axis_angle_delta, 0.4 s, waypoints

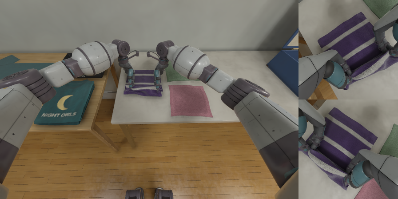R 718 -57 43, -74 3 -67, 67 7 -73, 2, tips 23 49 152, 29 72 154, 6 70 152. L 726 131 45, -73 -4 -68, -68 6 73, 2, tips 23 -48 152, 30 -71 154, 6 -70 153. Base. Head 0 54. Camera 192 0 624, 58 0 -81, 0 -100 0

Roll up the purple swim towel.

right position: 0.1 0.0 0.4; gripper: 1.9; thumb: -0.2 -1.0 0.2; index: 0.1 0.4 0.1; middle: 0.0 0.6 0.3
left position: 0.0 0.0 0.4; gripper: 2.0; thumb: -0.1 1.0 0.1; index: 0.0 -0.6 0.1; middle: 0.0 -0.7 0.2
base: 0.0 0.0 0.0
head: 0.0 0.1
